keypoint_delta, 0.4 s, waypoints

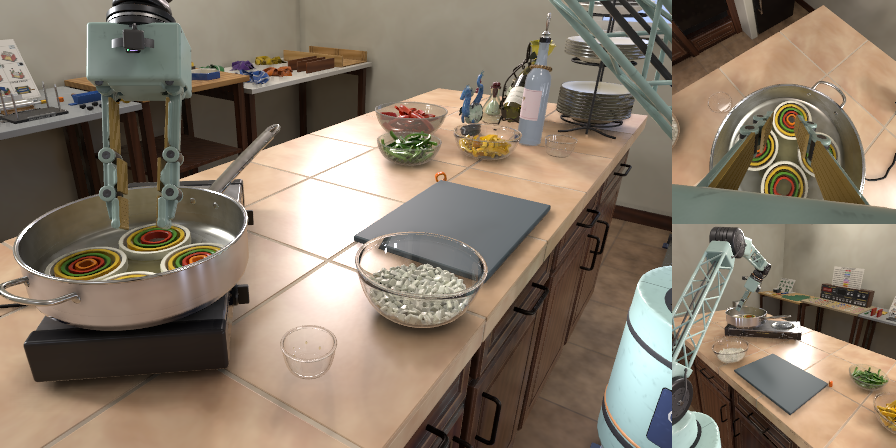R -255 284 638, 4 87 -50, -100 -1 -8, 43. Base. Camera 493, 0 43 90, 100 0 0

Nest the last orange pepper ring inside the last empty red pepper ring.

R600479603501509518501510520 B500500500
